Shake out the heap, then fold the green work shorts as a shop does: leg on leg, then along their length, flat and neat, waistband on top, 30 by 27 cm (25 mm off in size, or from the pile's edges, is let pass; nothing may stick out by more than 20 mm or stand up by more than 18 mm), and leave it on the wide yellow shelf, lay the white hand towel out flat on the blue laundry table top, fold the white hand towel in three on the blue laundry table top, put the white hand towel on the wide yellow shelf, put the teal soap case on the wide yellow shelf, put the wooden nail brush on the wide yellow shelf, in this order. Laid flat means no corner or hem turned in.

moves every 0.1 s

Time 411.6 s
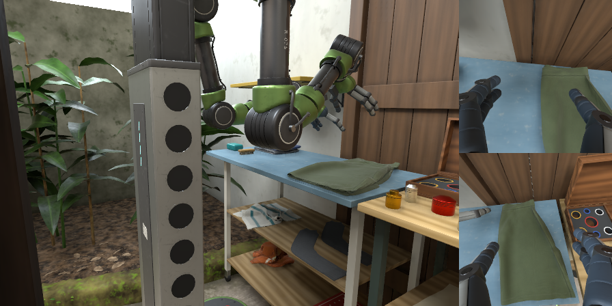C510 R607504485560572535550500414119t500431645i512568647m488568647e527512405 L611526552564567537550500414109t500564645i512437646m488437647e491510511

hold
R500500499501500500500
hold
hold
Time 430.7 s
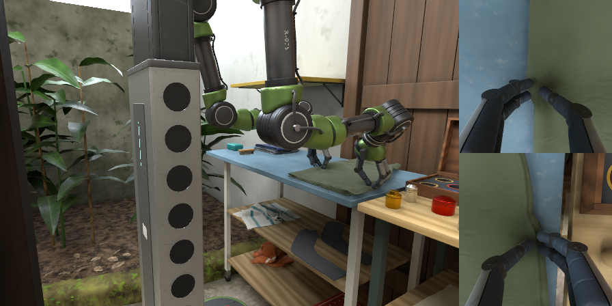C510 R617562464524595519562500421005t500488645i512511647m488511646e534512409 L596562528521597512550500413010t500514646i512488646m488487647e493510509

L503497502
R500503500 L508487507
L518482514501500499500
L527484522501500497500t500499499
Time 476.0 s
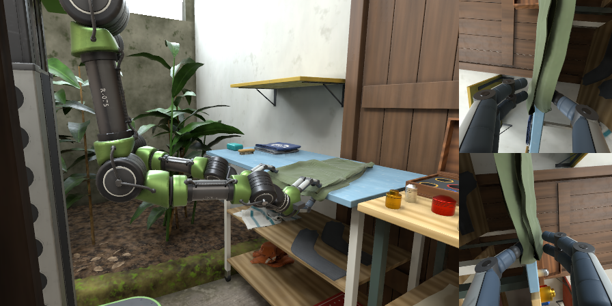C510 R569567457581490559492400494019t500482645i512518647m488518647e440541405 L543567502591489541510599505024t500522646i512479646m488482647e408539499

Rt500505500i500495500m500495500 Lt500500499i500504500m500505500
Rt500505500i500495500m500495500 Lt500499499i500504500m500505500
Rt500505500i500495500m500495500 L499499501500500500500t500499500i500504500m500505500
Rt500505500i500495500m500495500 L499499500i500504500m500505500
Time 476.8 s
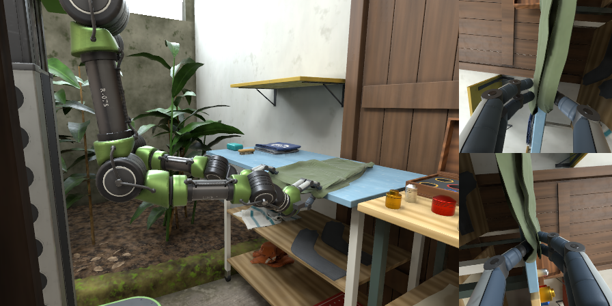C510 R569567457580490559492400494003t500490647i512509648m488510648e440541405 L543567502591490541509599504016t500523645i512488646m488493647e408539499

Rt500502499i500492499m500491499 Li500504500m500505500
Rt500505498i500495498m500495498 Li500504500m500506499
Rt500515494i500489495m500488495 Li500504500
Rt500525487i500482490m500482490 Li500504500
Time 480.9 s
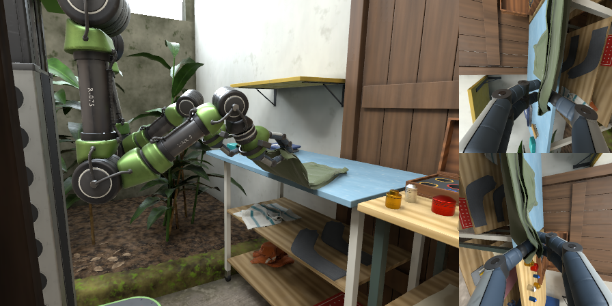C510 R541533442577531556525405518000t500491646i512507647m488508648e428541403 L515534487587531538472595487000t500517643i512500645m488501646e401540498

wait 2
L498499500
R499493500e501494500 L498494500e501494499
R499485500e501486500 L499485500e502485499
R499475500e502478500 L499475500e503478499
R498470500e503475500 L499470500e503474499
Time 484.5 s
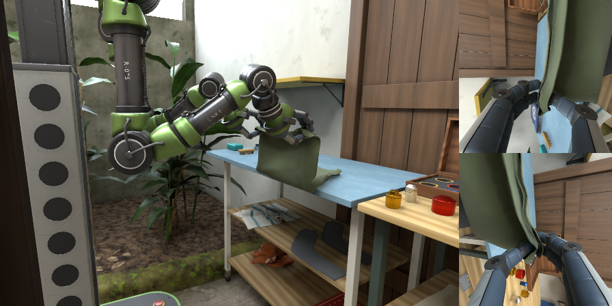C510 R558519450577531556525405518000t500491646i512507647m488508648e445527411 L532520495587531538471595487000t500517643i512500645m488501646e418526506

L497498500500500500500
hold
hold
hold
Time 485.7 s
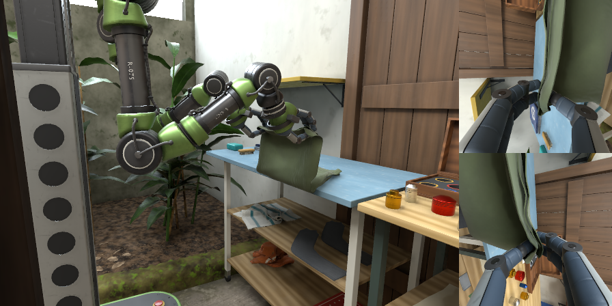C510 R561519453576535556528406521000t500491646i512507647m488508648e449527412 L535519498585535538468594486000t500517643i512500645m488501646e421525505

R525502519495499507500 L524502518497498507500
R525502520495499507500 L524502518497498507500
R525503520494498507500 L523503518496499508500
R525505520494498507500 L523505518496499508500
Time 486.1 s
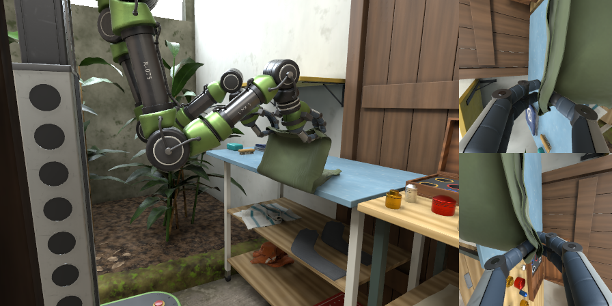C510 R571521460571544554535410527000t500491646i512507647m488508648e464526415 L544521504581545538460589481000t500517643i512500645m488501646e431523505

R525507519493498508500 L522507518495498509500
R524509518493498509500 L522509517495498511500
R523512517492498510500 L521512516494498511500
R522514517492498510500 L521514515494498511500
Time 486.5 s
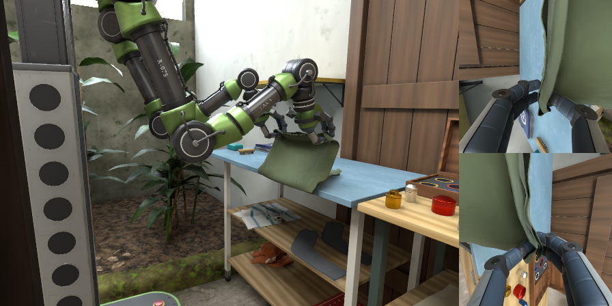C510 R579524465565555552543417534000t500491646i512506647m488508648e478522420 L551524509575555537451583475000t500517643i512500645m488501646e442518506

R521516517492498510500 L519517515494498511500
R521517516492498510500 L518518515494498511500
R520519516492498510500 L517519514494499511500
R520520515492499509500 L517520513494498511500
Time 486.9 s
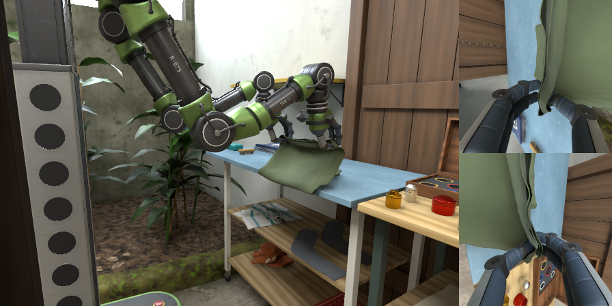C510 R587532472555569547553428544000t500491646i512506647m488508648e490516426 L559532515564569534439573467000t500517643i512500645m488501646e452514508

R518521514491499509500 L516521512494498511500
R517522514491498509500 L515522512494498511500
R516523513491498510500 L513524512494499511500
R515524512492498509500 L512524511494499511500
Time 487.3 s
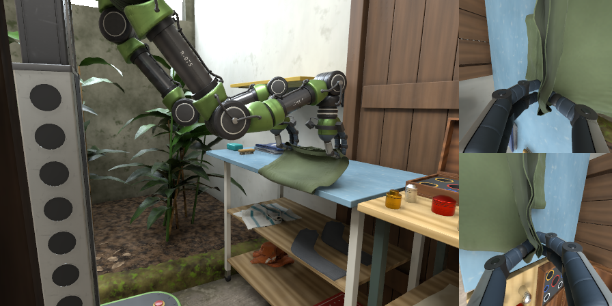C510 R594541476546580540560439553000t500491646i512506647m488508648e500510432 L564541519553579530431561461000t500517643i512500645m488501646e461507510

R511521509493499508500 L509521508494499510500
R507516507495499506500 L506516506495499507500
R503508504 L502509503497499504500
hold
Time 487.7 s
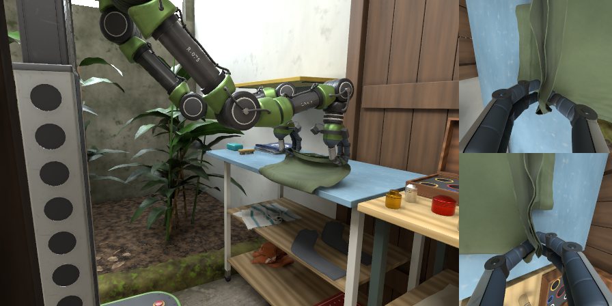C510 R597547479539585536563447556000t500491646i512506647m488508648e506504435 L566547521546585526427553457000t500517643i512500645m488501646e468502513

R499499500499500500500
hold
hold
hold
hold
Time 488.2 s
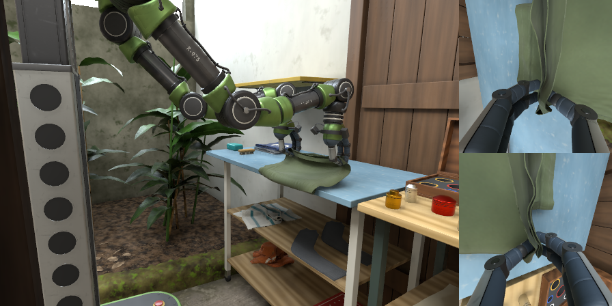C510 R597547479539585535563447557000t500491646i512506647m488508648e507503436 L566547521546585526427553457000t500517643i512500645m488501646e468502513

R499502498 L500501500500501501500
R500505497499501501500 L502504499
R501509495498502503500 L505508498499503502500
R502511495497503504500 L506512497498503504500
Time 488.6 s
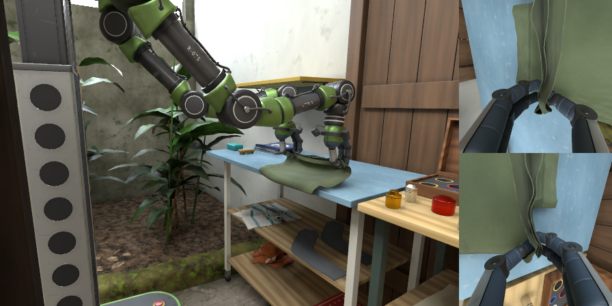C510 R597549477538586534565449557000t500491646i512506647m488508648e507503436 L568549520545586525425551458000t500517643i512500645m488501646e469501513

R503513495496503504500 L507514498497504505500
R503513495496503504500 L507514498497503505500
R502511496496503504500 L505512499498503504500
R500509497 L503508499498502503500
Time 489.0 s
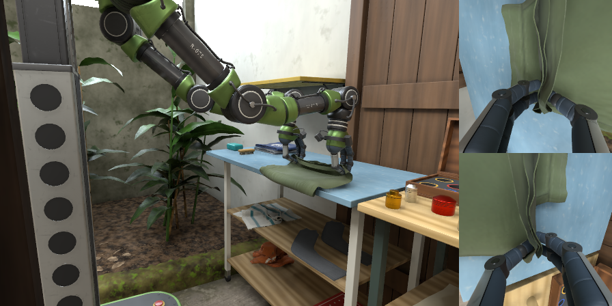C510 R598554476535589528569455556000t500491646i512506647m488508648e510500437 L571554519540589521420545460000t500517643i512500645m488501646e475495513

L501504499
R498502499499501501500
hold
hold
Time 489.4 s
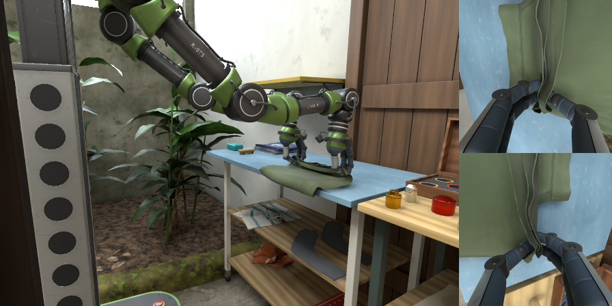C510 R598555475534590527571457556000t500491646i512506647m488508648e511499437 L571555519540590520420544460000t500517643i512500645m488501646e476493513

hold
hold
R497496499501500498500 L497496499501500499500
R495492498502500497500 L495493498502500497500
R491488496504500495500 L491489496503501494500
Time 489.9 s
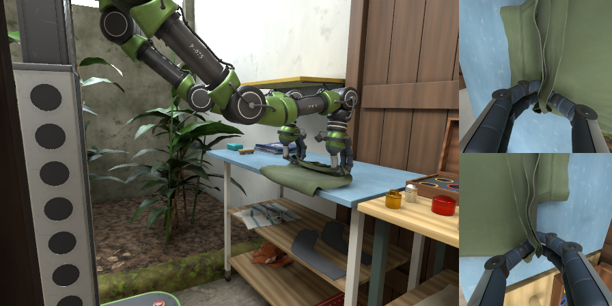C510 R598554475536589528570454555000t500491646i512506647m488508648e510500437 L570554519541589521421546461000t500517643i512500645m488501646e475494513

R489486495506500493500 L489487495504501492500
R487486493507500491500 L487486494504501491500
R486487492507500491500 L486487494505500490500
R484489491506500492500 L485490492504500491500
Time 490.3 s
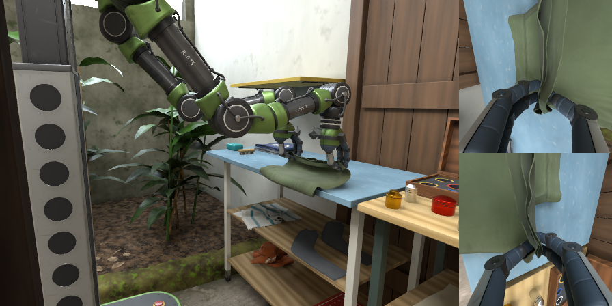C510 R594550473544583534565445552000t500491646i512506647m488508648e502508432 L567550517550583524425555464000t500517643i512500645m488501646e466503511

R483492491505500494500 L484493492504500493500
R483495491504501495500 L484495492503501495500
R486497493503501496500 L486497493502501496500
R492504496500501500500 L493503497500501500500
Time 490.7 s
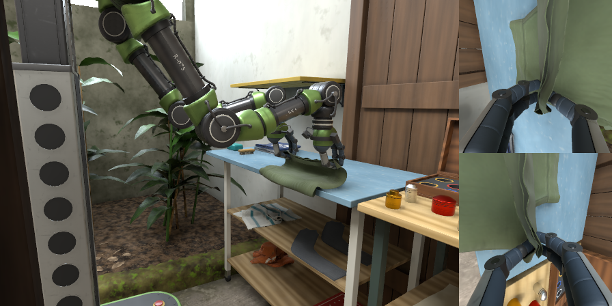C510 R589548470550578538562437548000t500491646i512506647m488508648e494514428 L562548514556578527429563467000t500517643i512500645m488501646e458510509

R499510501497500504500 L499510501498500505500
R505515504494500507500 L505515504496500508500
R507516505494500508500 L507516505495500509500
R506513504494500507500 L506514505496500508500
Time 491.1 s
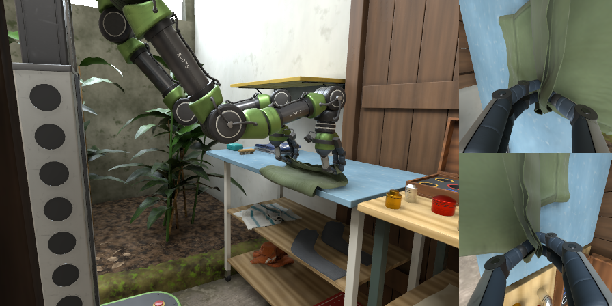C510 R590553471543584534566445551000t500491646i512506647m488508648e497512430 L563553515549584524424554464000t500517643i512500645m488501646e462507510

R504509503495500506500 L504510504497500507500
R501504502 L502504502498500504500
L500501501
hold
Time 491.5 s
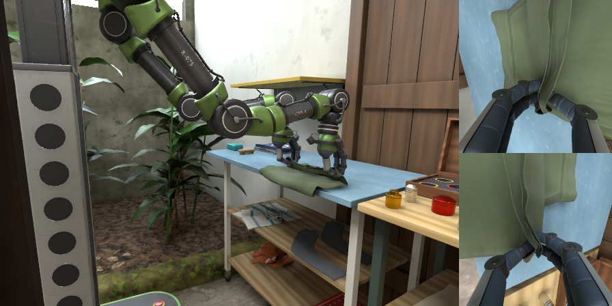C510 R591555471540587531568450553000t500491646i512506647m488508648e501509432 L564555516545587522422550463000t500517643i512500645m488501646e467503511

R499499500
hold
hold
hold
hold
R498499500 L498499500
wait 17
R498493499502500498500 L497494500501500498500
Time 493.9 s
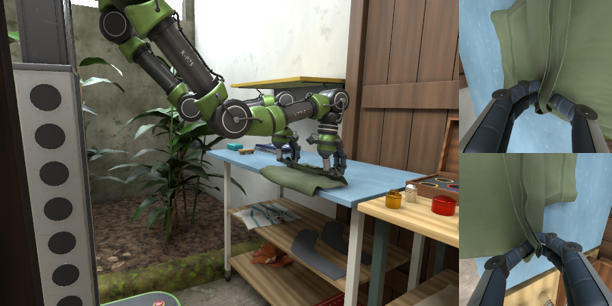C510 R591555471540586531568450553000t500491646i512506647m488508648e501509432 L564555516545587522422550463000t500517643i512500645m488501646e466503511

R496487498503500496500 L496487499502500495500
R493478496505501493500 L492479496503500492500
R489472494507501491500 L490472494505501490500
R486469492508501490500 L487470493505501488500
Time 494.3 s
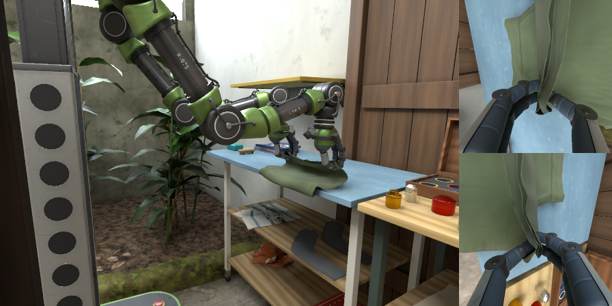C510 R589548470547581536564441549000t500491646i512506647m488508648e496512430 L562548514553581525427559466000t500517643i512500645m488501646e461507510

R484469491508500490500 L485469492506500488500
R483470491508500490500 L483470491506500488500
R482472490508501489500 L482470491506500488500
R480473489508501489500 L481471490505501488500
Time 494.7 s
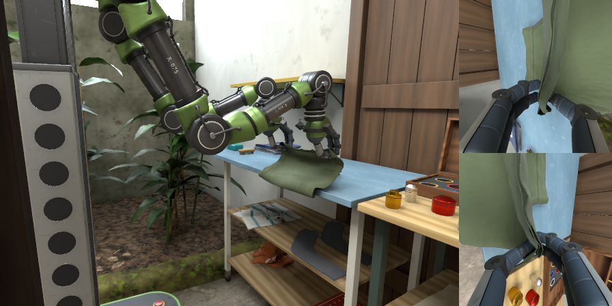C510 R583537467557570543556429542000t500491646i512506647m488508648e487518425 L557537511564570530436571470000t500517643i512500645m488501646e452514508

R479474488508501489500 L480473489505501488500
R477476487508501490500 L478475488506501488500
R476479486508501489500 L476478487506501487500
R474485485508500489500 L474483485506501487500
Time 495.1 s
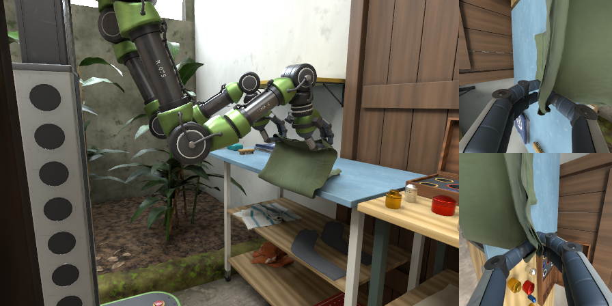C510 R576529462566558548547418534000t500491646i512506647m488508648e476523420 L550528507574558533447582476000t500517643i512500645m488501646e442519506

R472491484507500489500 L472488484505500488500
R470496483507500490500 L470492483505500489500
R470498482507500491500 L470494483505500490500
R474499485506500493500 L474497486504500491500
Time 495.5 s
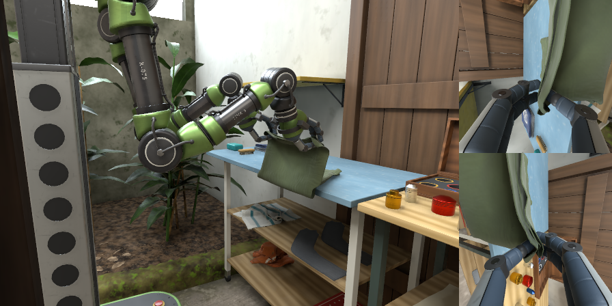C510 R566527456572545553537411526000t500491646i512506647m488508648e460526414 L540525501581545536458589482000t500517643i512500645m488501646e429523505

R480499489504500494500 L480498489503500493500
R488499494 L488499494
R494499498501500498500
R498500499
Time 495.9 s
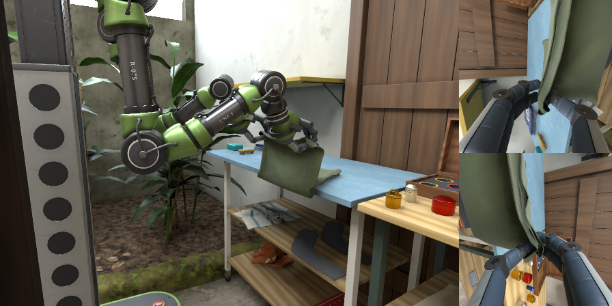C510 R562527454574541554533409524000t500491646i512506647m488508648e451527412 L536525499583541537463591483000t500517643i512500645m488501646e423525506

L499500500
hold
hold
hold
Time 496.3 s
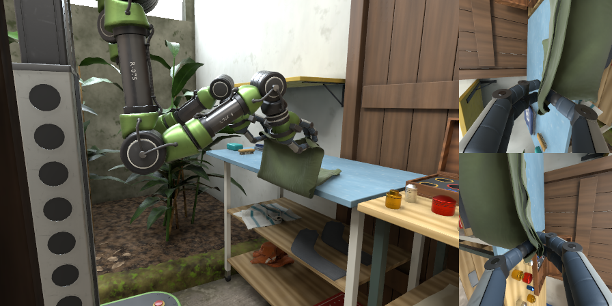C510 R562527454574540554533409524000t500491646i512506647m488508648e451527412 L536525499583541537463591483000t500517643i512500645m488501646e423525506

R499499501
hold
hold
L499499500
hold
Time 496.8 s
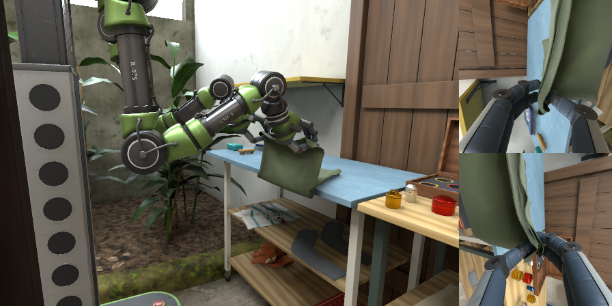C510 R562527454574541554533409524000t500491646i512506647m488508648e451527412 L536525499583541537463591483000t500517643i512500645m488501646e423525506

hold
hold
R499503501499500501500 L499502501499500501500
R500508502497500503500 L501504502498500503500
R504514504496500506500 L504508504497500506500
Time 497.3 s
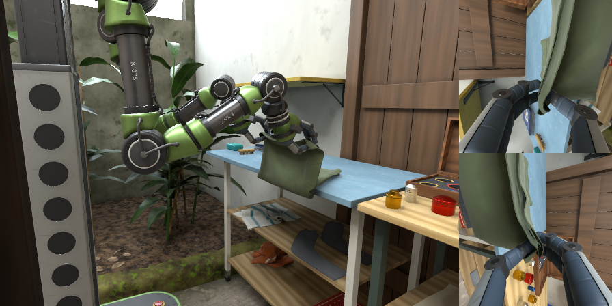C510 R562529454573543553535410525000t500491646i512506647m488508648e452527412 L536526499582543537461590482000t500517643i512500645m488501646e423525506

R508517506494501507500 L508511506497500508500
R512518509493501509500 L512513508496500510500
R515516511493500509500 L515513510495500510500
R517512512493500509500 L518511512495500510500
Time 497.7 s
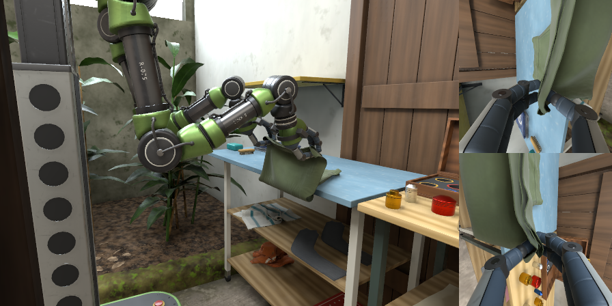C510 R566535457569553550543415531000t500491646i512506647m488508648e460526414 L540531501578553535452585478000t500517643i512500645m488501646e430523505

R519508513494500508500 L519509513496500509500
R520506513494500508500 L520506513496500509500
R521505513495500507500 L520506513496500508500
R521504513495500507500 L521506514496500508500
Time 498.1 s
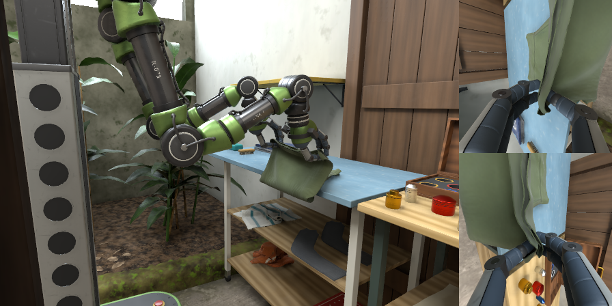C510 R574539462562564545552423538000t500491646i512506647m488508648e472524419 L549534506570564531442577474000t500517643i512500645m488501646e440520506

R521504513495500507500 L521507514497500507500
R520505513495500507500 L520508513497500508500
R519507513494500507500 L520509512496500508500
R518509512494500507500 L519511512496500508500
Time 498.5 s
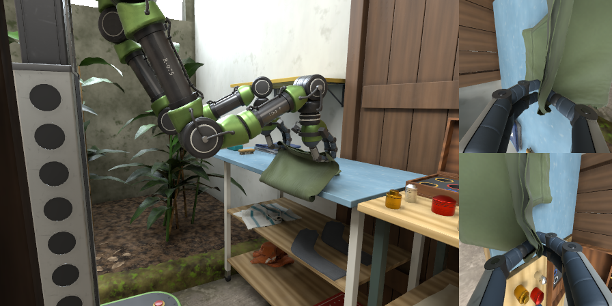C510 R582541466556572541558431542000t500491646i512506647m488508648e483520423 L556538511564572529435570470000t500517643i512500645m488501646e450515507

R518511511495500507500 L517514511496500508500
R517513510495500507500 L516516511496500508500
R515514510495500507500 L515517510496500508500
R514515509494500508500 L514518509496501509500
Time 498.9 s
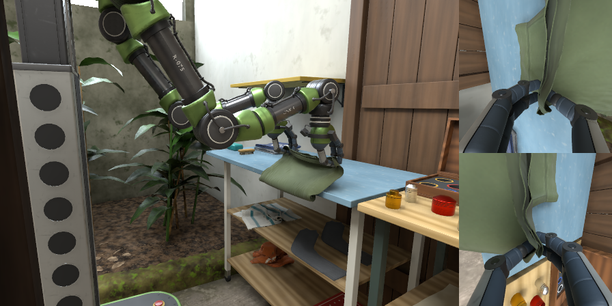C510 R588547470550579536564439546000t500491646i512506647m488508648e492515428 L562544514556579525428561467000t500517643i512500645m488501646e458510509

R513515509494500508500 L513519509496501509500
R512516507494500507500 L512520508496500508500
R509516506496500506500 L510520507497500506500
R506514504497500504500 L507518506498500505500
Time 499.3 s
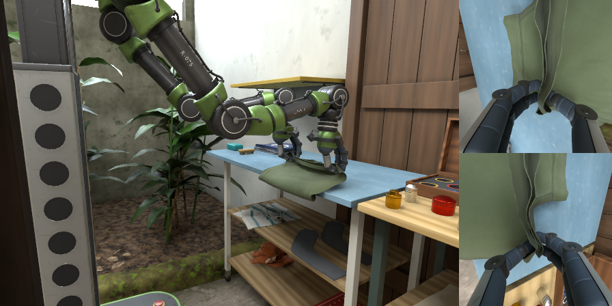C510 R592553472542585531569448550000t500491646i512506647m488508648e500509432 L567552517548585522423553465000t500517643i512500645m488501646e466503511

R504510503498500503500 L505513503498500504500
R501506502 L502508502
hold
hold
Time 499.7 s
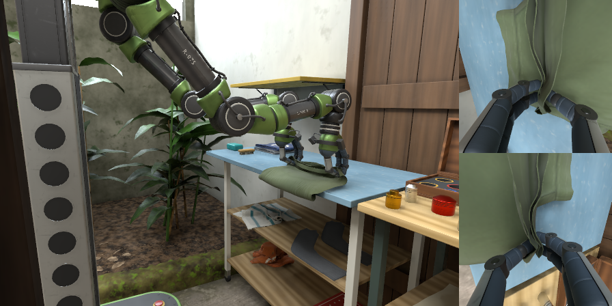C510 R593555473540587530570450551000t500491646i512506647m488508648e503507433 L568555517546587520421550464000t500517643i512500645m488501646e469500512

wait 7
Rt500527484i500479489m500478488 Lm500517490
Rt500517490i500489493m500487492 Lt500487495i500505496m500507494
Rt500498497i500505498m500503497 Lt500498500i500489500m500489499
Rt500487499i500515499m500513499 Lt500505502i500481501m500483500
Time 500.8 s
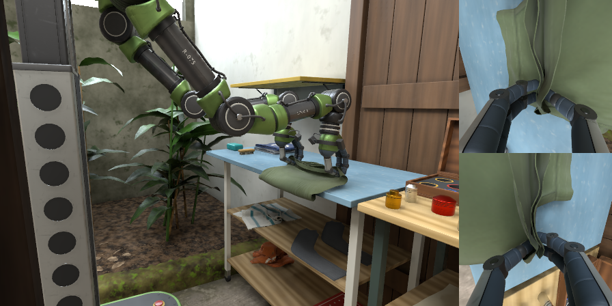C510 R593555473540586530570450551001t500491644i512508646m488510646e503507433 L568555517546587520421550464003t500516643i512495645m488496645e469500512

Rt500484500i500516500m500514500 Lt500507503i500478502m500479501
Rt500484502i500515501m500514501 Lt500509503m500482502
Rt500494501i500506501m500506501 Lt500504501i500492501m500490501
Lt500501500i500498500
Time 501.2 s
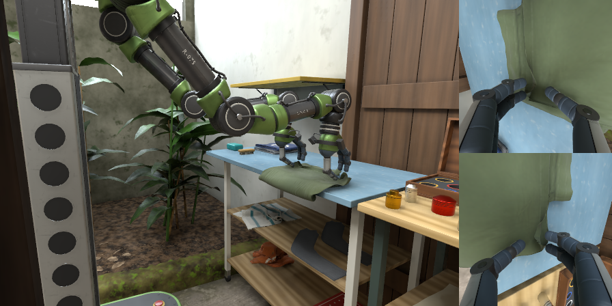C510 R593555473540586530570450551031t500475646i512523647m488523647e503507433 L568555517546587520421550464029t500524646i512477647m488478647e469500512

Rt500502500i500499500m500499500
Li500501500
Lm500501500
hold
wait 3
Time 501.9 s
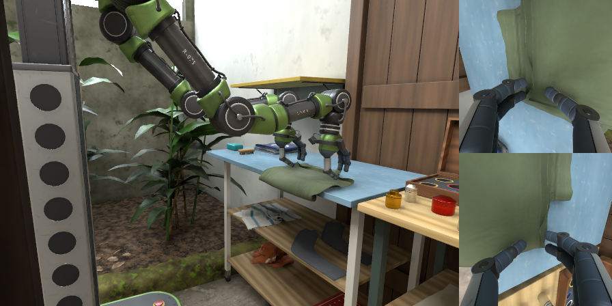C510 R593555473540586530570450551028t500477646i512523647m488522647e503507433 L568555517546587520421550464028t500524646i512478647m488478647e469500512

R502498502 L502498502
R506497504 L505496504
R511494506 L510492507501500499500
R513491508500500499500 L513489509501500498500
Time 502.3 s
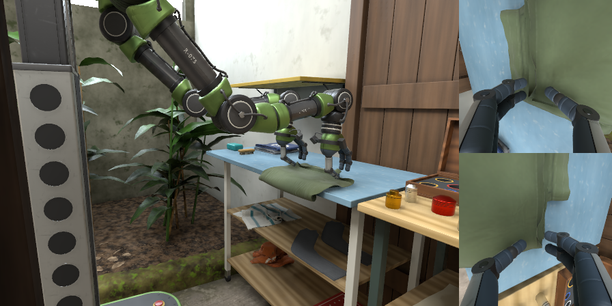C510 R595555474540587530570450551028t500477646i512523647m488522647e505505434 L570554519546586521421550465028t500524646i512478647m488478647e471499513

R514487509501500497500 L514487509501500497500
R513485508502500496500 L513485508502500496500
R510482507504500495500 L510483506503501494500
R507480505505500494500 L507481505503501493500
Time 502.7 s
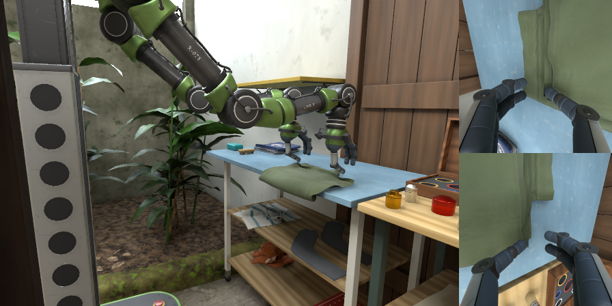C510 R600550477544584531568446550028t500477646i512523647m488522647e508503435 L575549522550584522423554466028t500524646i512478647m488478647e474496513

R504478503505500493500 L504480503503500492500
R502478502505500493500 L502480502503500492500
R500481501504500494500 L500483501503500493500
R500485501503500496500 L499486501502500495500
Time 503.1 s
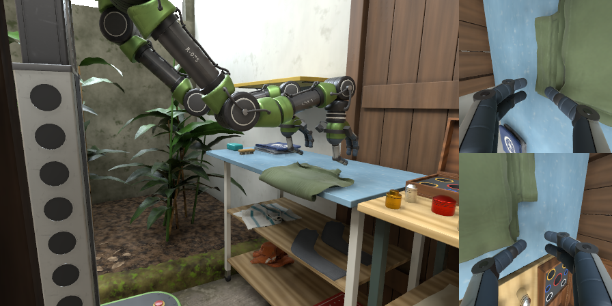C510 R602543478550578536563438546028t500477646i512523647m488522647e506504434 L577543522557578525429562468028t500524646i512478647m488478647e471499513

R499491500502500497500 L499491501
R499495500
hold
hold
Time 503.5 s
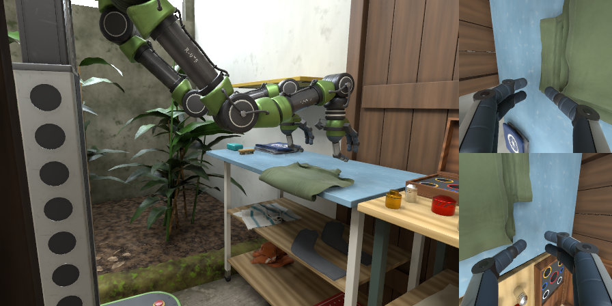C510 R602541478552577538562436545028t500477646i512523647m488522647e505505434 L577540523559577526430564469028t500524646i512478647m488478647e470499513

hold
R498497500 L498498500
R498492500e502491501 L498492500e501492500
R499484500e502482501 L498484500e501483500
R499475500e503474501 L499474500e502475500
